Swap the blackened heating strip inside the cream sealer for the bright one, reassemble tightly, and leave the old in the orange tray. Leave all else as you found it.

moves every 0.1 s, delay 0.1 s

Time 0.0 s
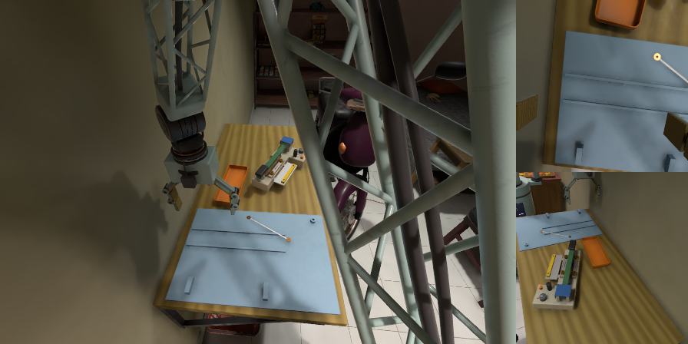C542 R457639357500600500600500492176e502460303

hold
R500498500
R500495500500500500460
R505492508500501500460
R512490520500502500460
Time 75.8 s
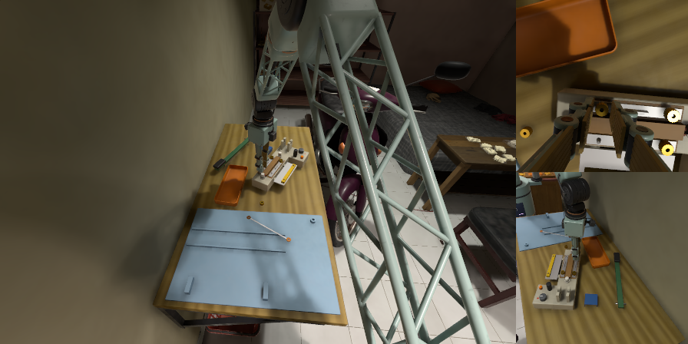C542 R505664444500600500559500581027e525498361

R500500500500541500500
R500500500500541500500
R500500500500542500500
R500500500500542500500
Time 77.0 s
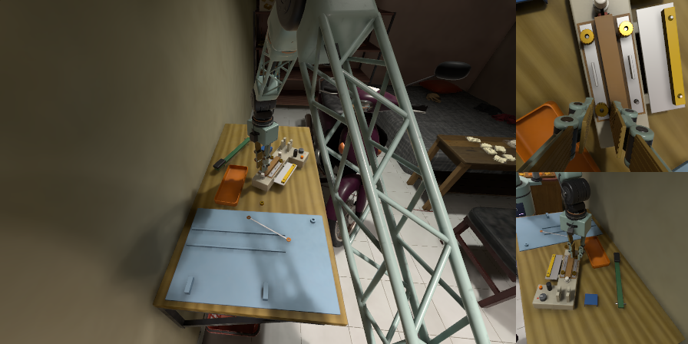C542 R505664444500600500560500420027e525497361

R499500500500541500500
R500501500500542500500
R500500500500542500500
R500500500500541500500
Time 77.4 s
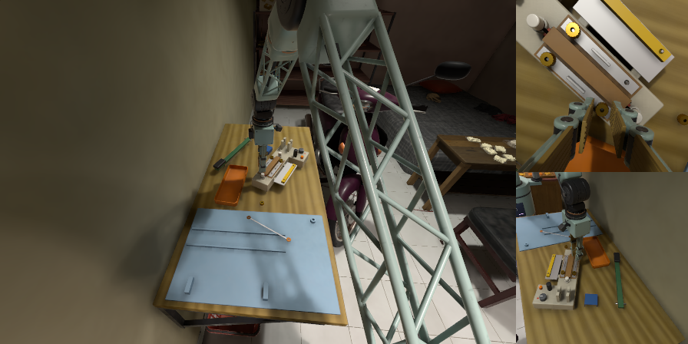C542 R505664444500600500503500400027e525498361

R500500500500541500500
R500500500500541500500
R500500500500541500500
R500500500500534500484
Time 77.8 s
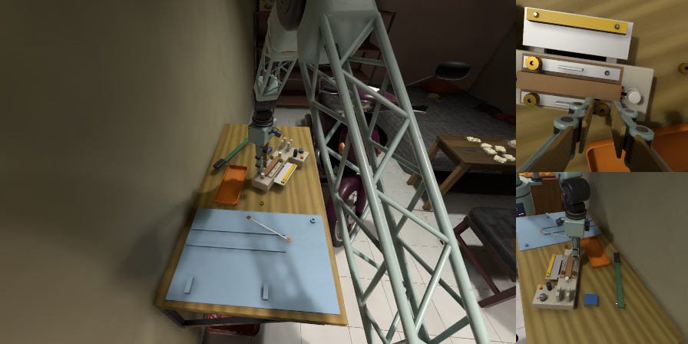C542 R505664444500600500444500417027e525498361

R500500500500518500500
hold
hold
hold
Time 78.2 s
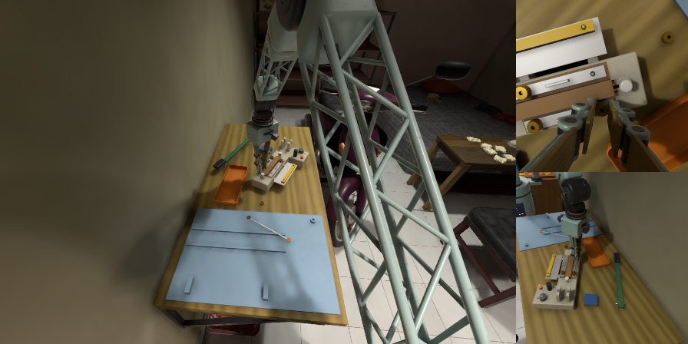C542 R505664444500600500421500439020e525498361

hold
R500500500500492500500
R500500500500476500500
R500500500500463500500
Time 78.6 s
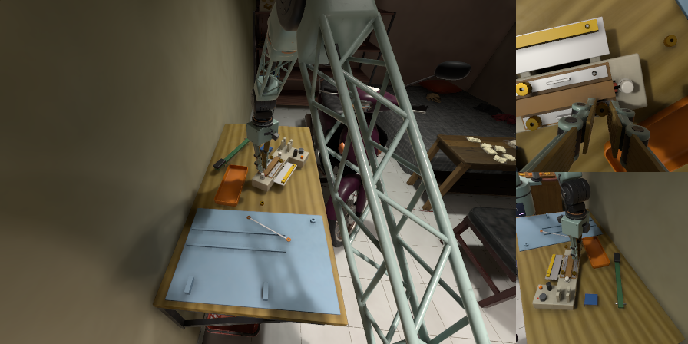C542 R505664444500600500427500431019e525498361

R500500500500459500500
R500500500500459500500
R500500500500459500500
R500500500500458500500
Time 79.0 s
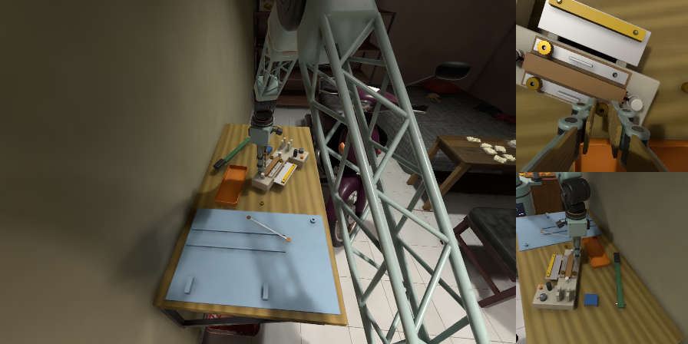C542 R505664444500600500480500402019e525498361

R500500500500458500500
R500500500500459500500
R500500500500459500500
R500500500500459500500
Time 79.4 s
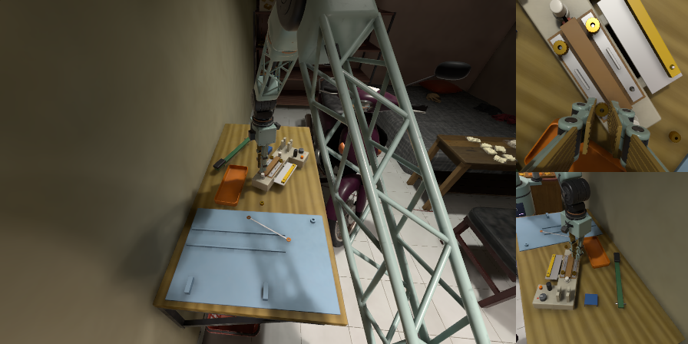C542 R505664444500600500541500409019e525498361

R500500500500459500500
R500500500500459500500
R500500500500458500500
R500500500500458500500
